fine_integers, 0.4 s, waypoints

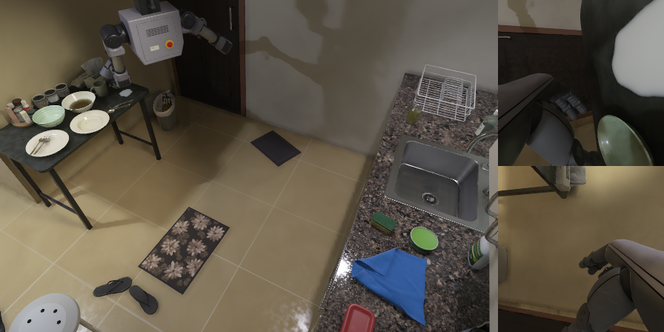R 542 -416 294, 70 -28 -65, 43 90 8, 96, tips 15 -12 123, 26 105 124, 5 106 125, -16 106 122, -40 102 103. L 587 166 52, 74 0 -68, 12 98 13, 55, tips 15 -12 124, 24 -82 126, 5 -82 125, -14 -82 122, -36 -84 111. Base. Camera -1798 501 1392, 58 -37 -73, -54 -84 0
54217,-41556,29361,5524,22209,-1419,9600,1502,-1207,12306,2592,10544,12443,500,10634,12532,-1610,10619,12174,-3972,10202,10318,58658,16610,5186,2022,23046,874,5540,1527,-1152,12439,2365,-8190,12576,500,-8195,12532,-1395,-8236,12171,-3581,-8404,11051,0,0,0

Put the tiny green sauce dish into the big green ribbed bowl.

54247,-41582,29338,5522,22216,-1409,9600,1499,-1201,12307,2592,10539,12445,500,10631,12533,-1610,10615,12175,-3972,10200,10320,58966,16617,2612,2020,23163,840,3463,1527,-2018,12444,2300,-7001,12582,500,-6977,12534,-1328,-7008,12178,-3270,-7072,10970,16,19,1
